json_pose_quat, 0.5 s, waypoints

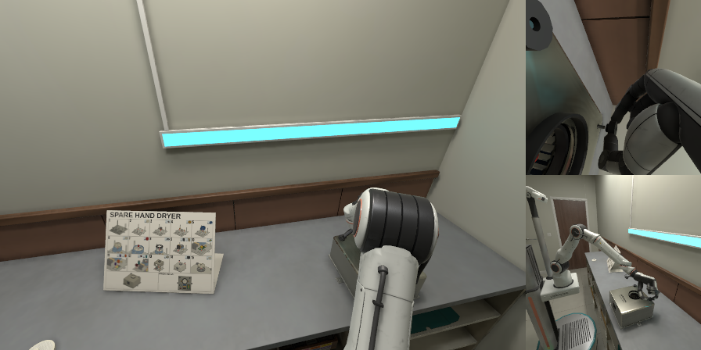R 597 -538 142, -21 -74 -63, 95 -31 5, 9, tips 24 43 155, 25 86 157, 9 63 95, -14 59 84, -31 57 76. Base. Camera 31 133 776, 86 -21 -47, -24 -97 0
{"arm": {"position": [0.597, -0.538, 0.142], "rotation": [0.269, 0.740, 0.520, -0.332], "gripper": 0.009, "thumb": [0.024, 0.043, 0.155], "index": [0.025, 0.086, 0.157], "middle": [0.009, 0.063, 0.095], "ring": [-0.014, 0.059, 0.084], "little": [-0.031, 0.057, 0.076]}, "base": [0.000, 0.000, 0.000]}

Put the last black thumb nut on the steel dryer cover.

{"arm": {"position": [0.597, -0.537, 0.127], "gripper": 0.000, "thumb": [0.024, 0.047, 0.154], "index": [0.026, 0.081, 0.155], "little": [-0.030, 0.058, 0.076]}}
